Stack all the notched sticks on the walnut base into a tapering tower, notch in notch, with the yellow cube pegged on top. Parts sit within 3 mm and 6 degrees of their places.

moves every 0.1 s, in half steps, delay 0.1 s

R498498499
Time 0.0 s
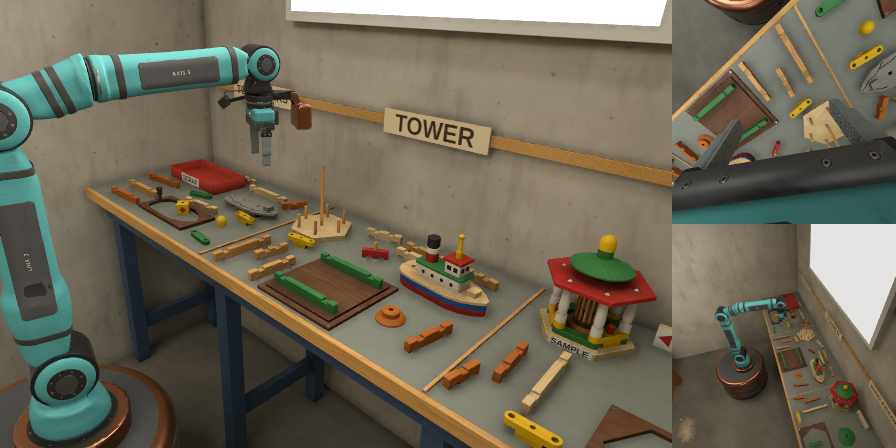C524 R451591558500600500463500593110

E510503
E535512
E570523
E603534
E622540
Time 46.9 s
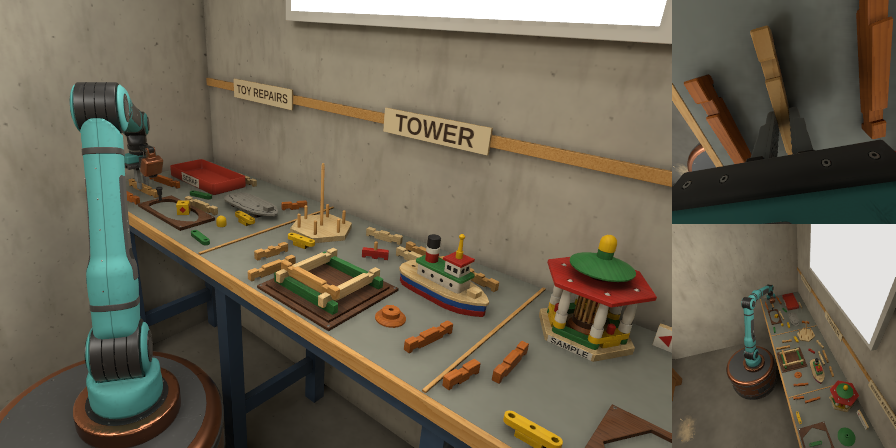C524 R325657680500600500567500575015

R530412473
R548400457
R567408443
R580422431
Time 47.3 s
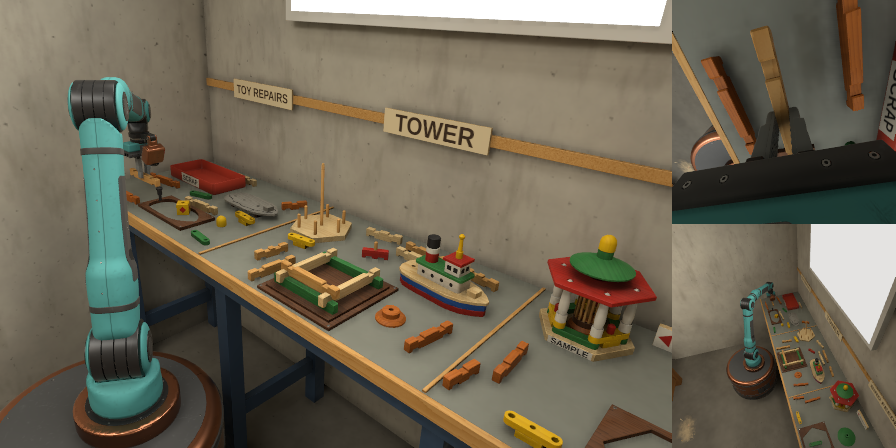C524 R329646678500600500567500574015

R591442422
R597458416500502500500
R600470414
R602478414
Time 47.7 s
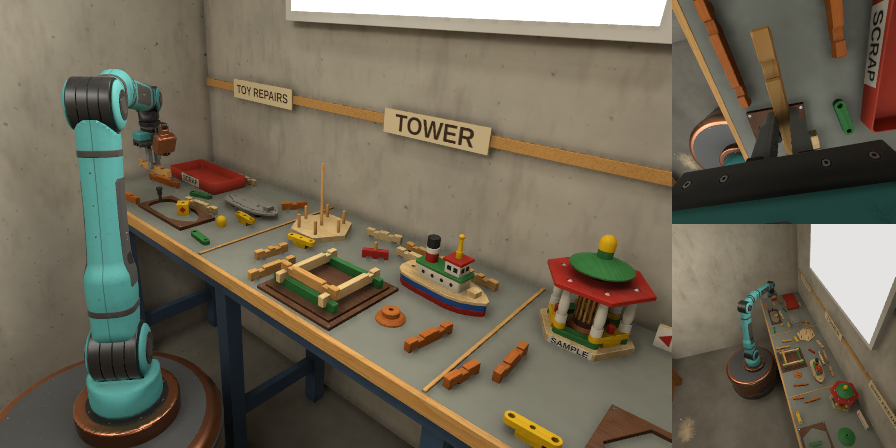C524 R343633666500600500567500575015

R602484413
R603488411
R603492411499500499500
R605494413
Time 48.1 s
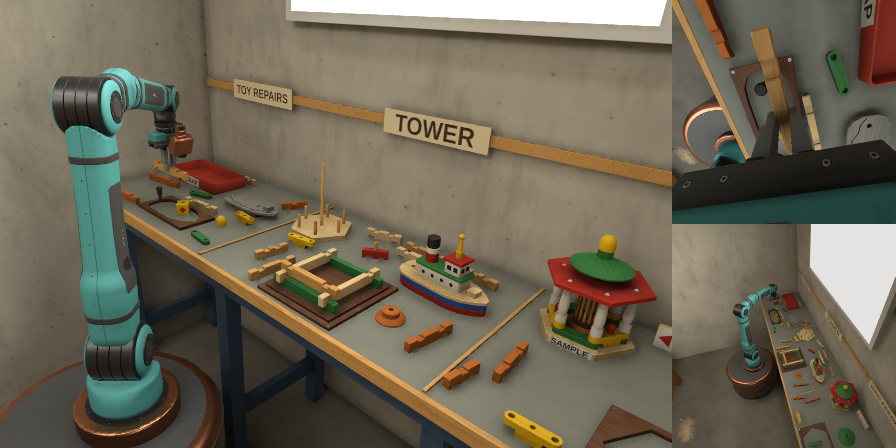C524 R361630650499600501567500574015

R603496414
R602498413
R603498411
R603500411
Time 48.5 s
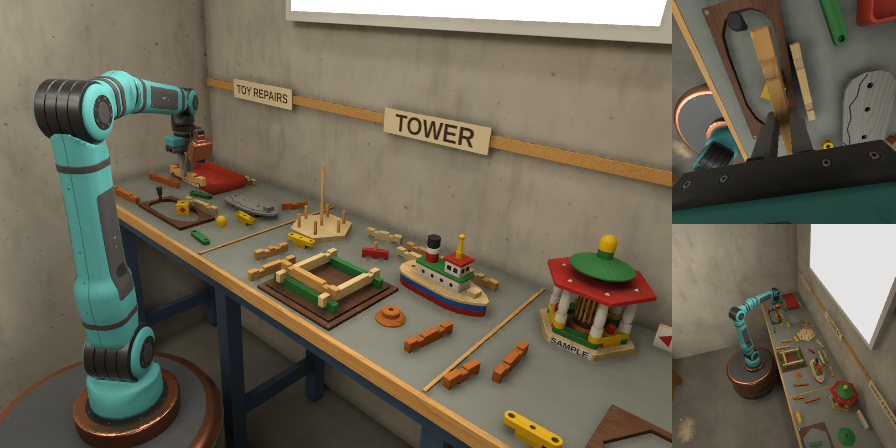C524 R380629635499600500567501574015

R605500413499502499500
R605502413
R604504413
R604502412
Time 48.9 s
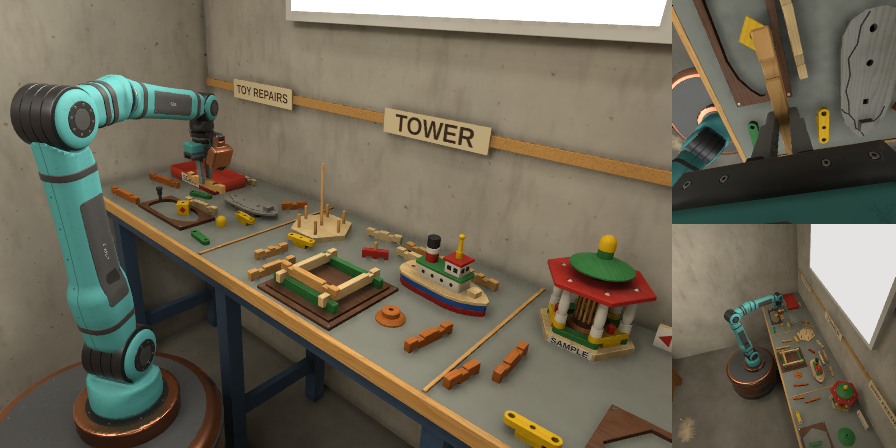C524 R398630620499600500568501574015

R604502412
R605502414
R605504414
R605506414
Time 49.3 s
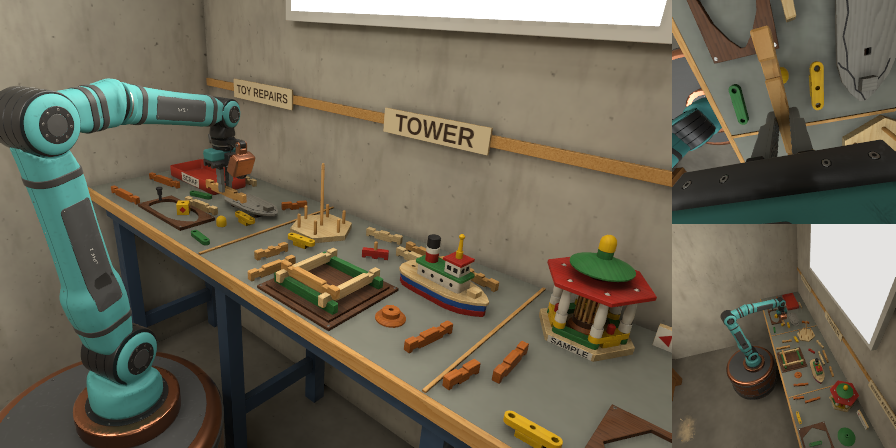C524 R417630604499600500568501573015

R604504412500502497500
R604504412
R605504413
R606506414499500499500
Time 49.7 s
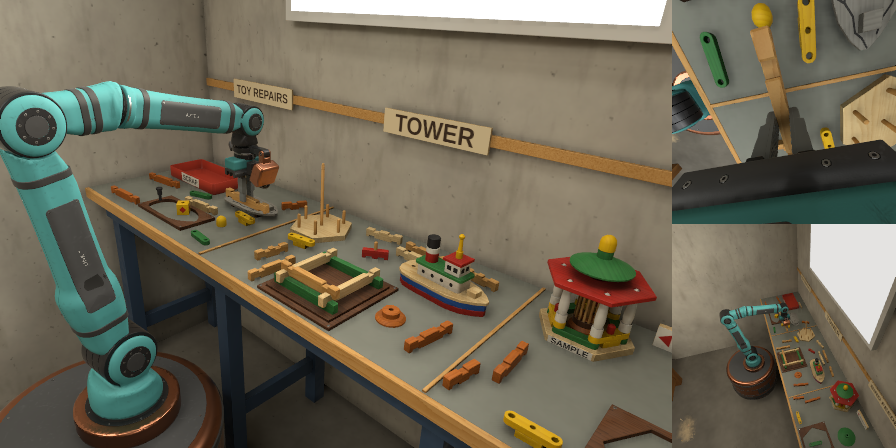C524 R438632587499600501568500573015

R606506414
R605506413
R605506413
R605508413
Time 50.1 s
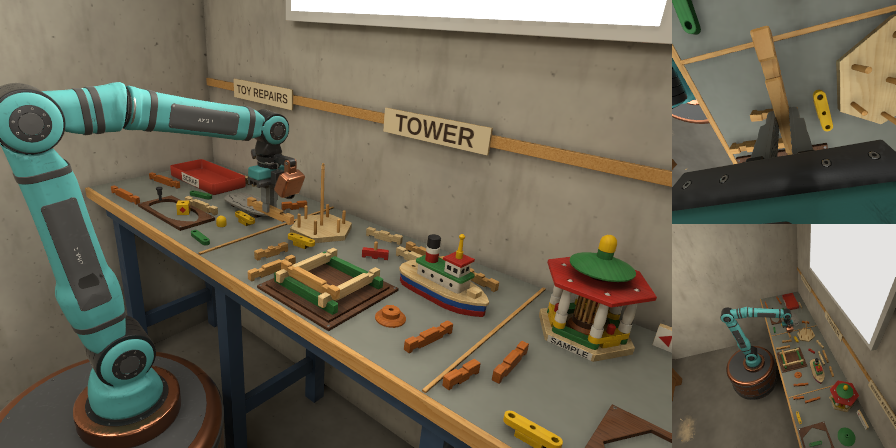C524 R454633574499600501568500573015

R606508414499502499500
R606508414
R606508414
R605508413
